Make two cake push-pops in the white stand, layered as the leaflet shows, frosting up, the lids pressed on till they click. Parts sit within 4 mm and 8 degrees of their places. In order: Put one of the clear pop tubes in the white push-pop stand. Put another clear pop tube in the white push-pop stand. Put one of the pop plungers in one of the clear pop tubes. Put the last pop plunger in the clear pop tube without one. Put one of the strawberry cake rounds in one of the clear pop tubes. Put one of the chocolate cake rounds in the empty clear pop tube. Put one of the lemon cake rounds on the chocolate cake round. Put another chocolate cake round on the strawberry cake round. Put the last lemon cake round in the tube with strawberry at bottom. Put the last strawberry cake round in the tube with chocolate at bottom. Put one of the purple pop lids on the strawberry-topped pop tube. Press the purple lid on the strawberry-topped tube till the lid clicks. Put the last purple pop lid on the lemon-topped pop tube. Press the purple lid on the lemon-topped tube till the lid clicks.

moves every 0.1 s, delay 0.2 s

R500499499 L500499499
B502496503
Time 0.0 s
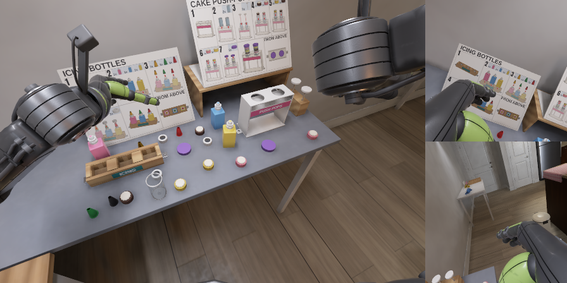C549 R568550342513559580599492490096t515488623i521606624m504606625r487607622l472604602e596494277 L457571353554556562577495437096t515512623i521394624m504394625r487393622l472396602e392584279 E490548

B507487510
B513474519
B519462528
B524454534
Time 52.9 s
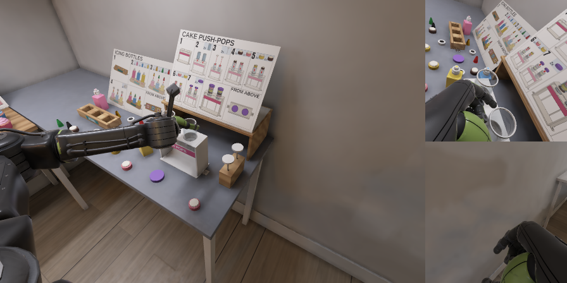C540 R658591281511579560598500481026t515518624i515575626m506543574r490540566l479539559e622567181 L501604391565557550569483430040t515491624i514416626m506456574r490460566l479461560e414570330 E531540

hold
hold
hold
hold
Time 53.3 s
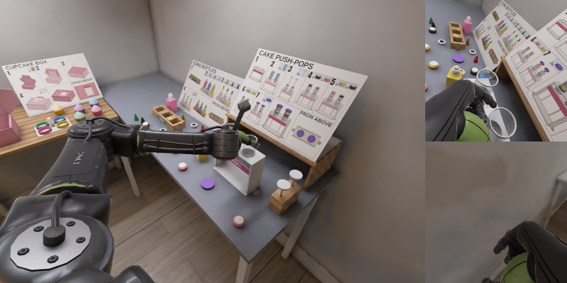C538 R665591250522579557593500463026t515518624i515575626m506543574r490540566l479539559e611567158 L531605387574557537554483418040t515491624i514416626m506456574r490460566l479461560e434571344 E542538

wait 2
L502488497500501502500t500501500i501499500
L506479495499502505500
L511483493498504509500
L517493490496506514500
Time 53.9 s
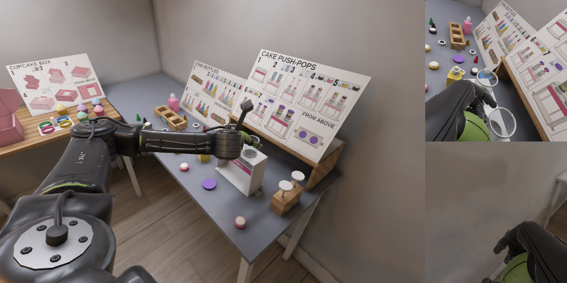C538 R665591249523579557593500463026t515518624i515575626m506543574r490540566l479539559e610567157 L532602386573559536554484417040t515491624i515415626m506456574r490460566l479461560e436570345 E542538

L522500486496506516500e533493510
L526505483496507516500e537494509
L527511481495507517500i498505500
L527516481494507517500i498510500
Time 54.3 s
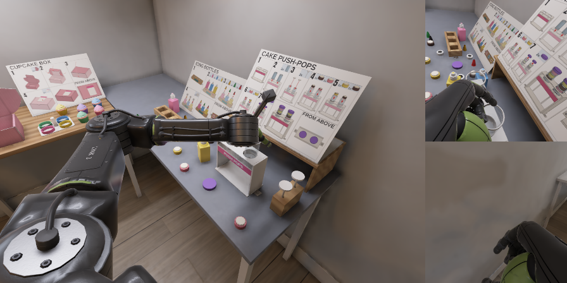C538 R665591249523579557593500463026t515518624i515575626m506543574r490540566l479539559e611568157 L540599382562574528550491414044t515492624i517408625m506456574r490460566l479461560e449566348 E542538

L528518481493508517500i497518501
L526517483493507517500i497517501
L524509485495506516500i498502500
L523508484496506516500i499497500
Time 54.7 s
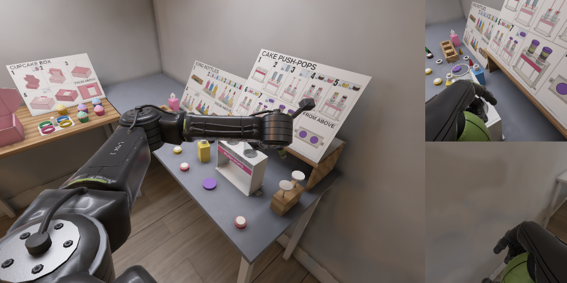C538 R665591249523579557593500463026t515518624i515575626m506543574r490540566l479539559e610568158 L551605374543589516541497409040t515492624i516417625m506456574r490460566l479461560e467566349 E542538

L523507484496507515500
L521507486496506514500e536493492
L512505492498504509500
hold
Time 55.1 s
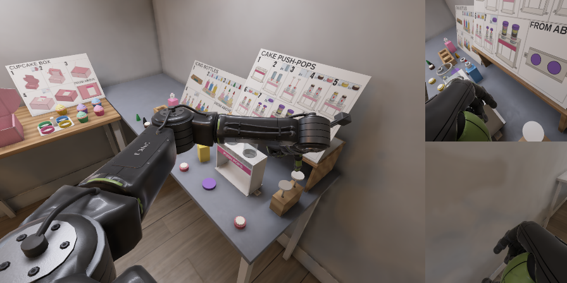C538 R664591249523579557593500463026t515518624i515575626m506543574r490540566l479539559e610567157 L561609366521597507532499405041t515492624i515415625m506456574r490460566l479461560e484564347 E542538

L498499500
hold
L499500501t500496500i500504500
L506507504t500494500i500507500m500500499
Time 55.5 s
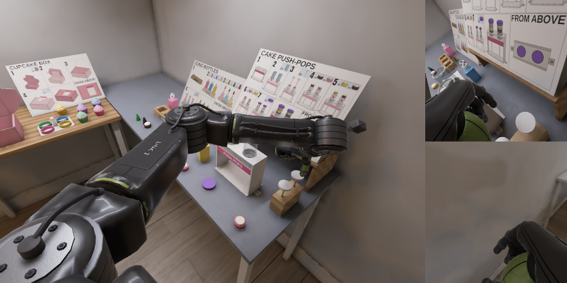C538 R664591249523579557593500463026t515518624i515575626m506543574r490540566l479539559e610567157 L563610365516599505530500405041t515492624i515415625m506456574r490460566l479461560e485564346 E542538

L512515506499499499500t500496500i500504500m499500500
L514520507t501493500i501508500m500500499l500500499
L512521508t500500499i500499500m500500501l500501500
L508520505t500501500l500501500
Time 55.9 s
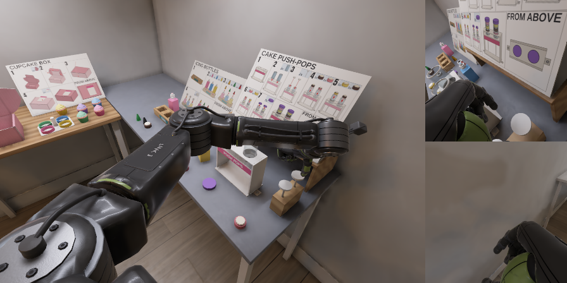C538 R664591249523579557593500463026t515518624i515575626m506543574r490540566l479539559e610567157 L566615367517599505531499405034t515487625i515421625m506457574r490460566l479461560e489567344 E542538

L504517503l500500501
L500514501i500498500
L499512500
L499506500
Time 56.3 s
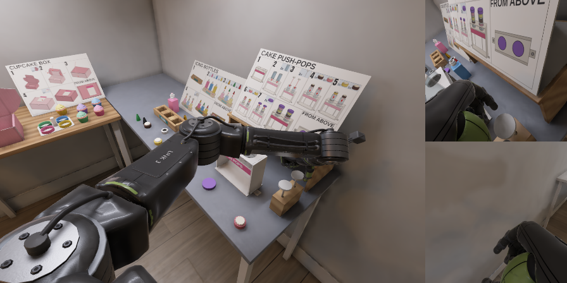C538 R664591249523579557593500463026t515518624i515575626m506543574r490540566l479539559e610567157 L570623369517599504531499405034t515487624i515420625m506457575r490460566l479461560e492571342 E542538

hold
hold
Lt500494500i500505500
hold
Li500505500
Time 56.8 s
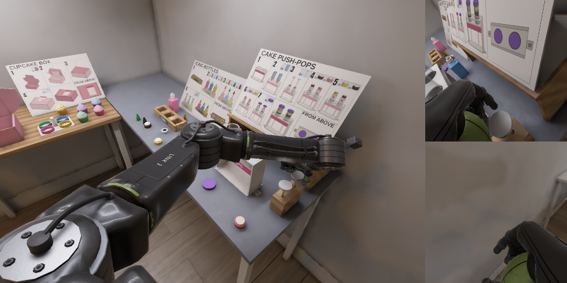C538 R664591249523579557593500463026t515518624i515575626m506543574r490540566l479539559e610567157 L570626369517598505531499405035t515488624i515419625m506457575r490460566l478461560e492572342 E542538

Lt500496500i500505500
Lt500496500i500505500
Lt500496500
Lt500499500i500501500
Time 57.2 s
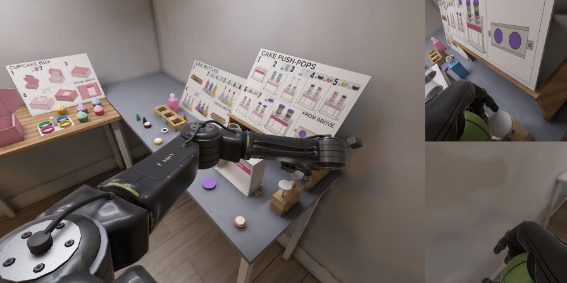C538 R664591249523579557593500463026t515518624i515575626m506543574r490540566l479539559e610567157 L570626369517598505531499405025t515481625i515426625m506457575r490460566l478461560e492572342 E542538

Lt500495499i500505499m500500499l500500499
Lt500490498i501510498m500500497r500500497l501500497
Lt501493499i501508499
Lt501492499i501509499m500500497r500500497
Lm500500497r500500497l501500497
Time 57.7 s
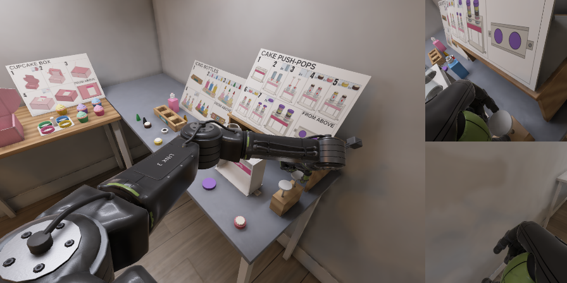C538 R664591249523579557593500463026t515518624i515575626m506543574r490540566l479539559e610567157 L570626369517598505531499405022t515479624i515428625m506456572r490460564l479461558e492572342 E542538

Lm500500497
Lt500491498m500500497r500500497
Li501509498m500500497r500500497l500500498
L499498499t500490498m500500497l500500498
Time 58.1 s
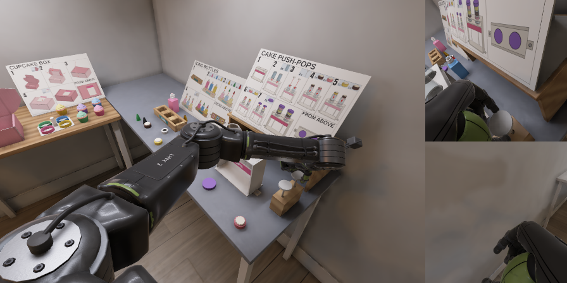C538 R664591249523579557593500463026t515518624i515575626m506543574r490540566l479539559e610567157 L570626369517598505531499405022t515479624i515428625m506456569r491460561l480461555e492572342 E542538

L499490499i501510498m500500497r499499497l500500498
L499479500m500500497l500499498
L498470500t501489498m500500497e500483503
L498463500i501510498m500499498r500499499
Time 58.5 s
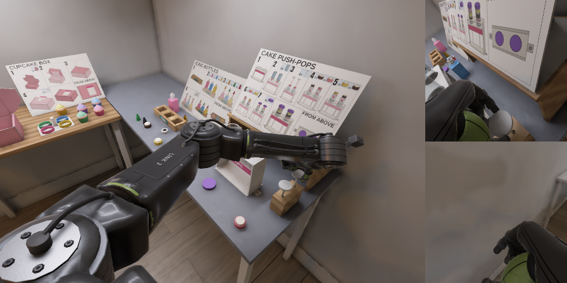C538 R664591249523579557593500463026t515518624i515575626m506543574r490540566l479539559e610567157 L570622369517598505531499405022t515479624i515428625m506456565r490460558l479461553e492570342 E542538

L498455500r500498499l500499499
L497449501i501511498m500499499
L493448506t501488498l500499499
Re501501502 L488451513r500498499e493474503
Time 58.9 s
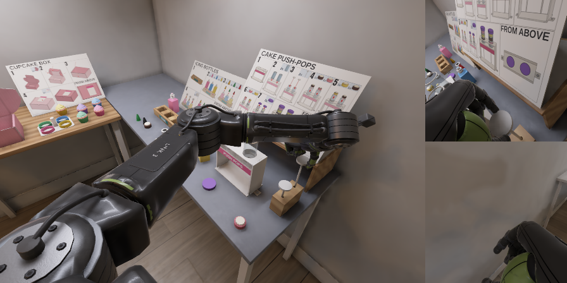C538 R664591249523579557593500463026t515518624i515575626m506543574r490540566l479539559e610567157 L570603369517598505531499405022t515479624i515429625m506455563r490458556l478459551e492561344 E542538

L479459522i502512498e485476505
Re500501500 L471468530
L466473534t502487497
L464474534i501513497
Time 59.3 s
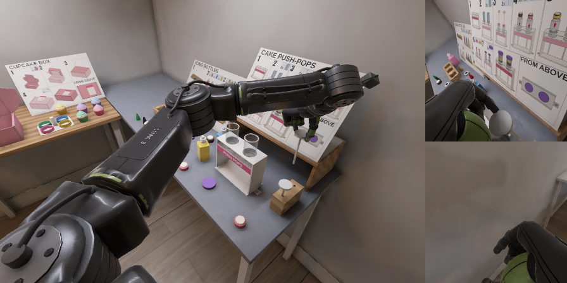C538 R664590249522579557593501463026t515518624i515575626m506543574r490540566l479539559e610567158 L562585378517598505531499405022t515479624i515429625m506455563r490457556l478459551e485550346 E542538

L463479532
L462476531
L460476529501500500500t501486498i502514497
L459476527
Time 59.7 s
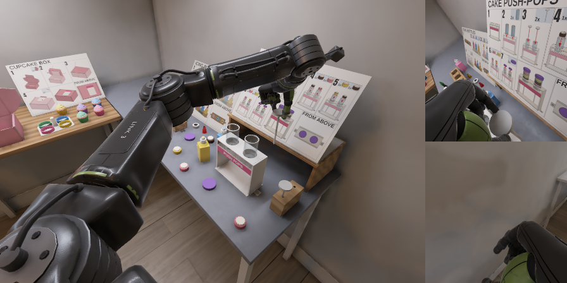C538 R664591249523579557593500463026t515518624i515575626m506543574r490540566l479539559e610567157 L547575393517598505531499405022t516479624i515429625m506455563r490457556l478459551e473547349 E542538

L458476526
L457476524
L456476522
L455479520e475492498
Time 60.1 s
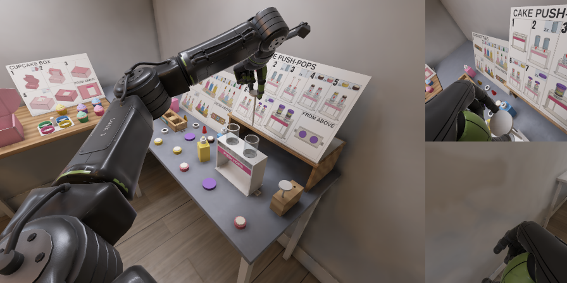C538 R664591249523579557593500463026t515518624i515575626m506543574r490540566l479539559e610567157 L529565405517598505531500405022t516479625i515429625m506455563r490457556l478459551e461544349 E542538

L457489517e473496497
L463501514
L478515508
L492524503
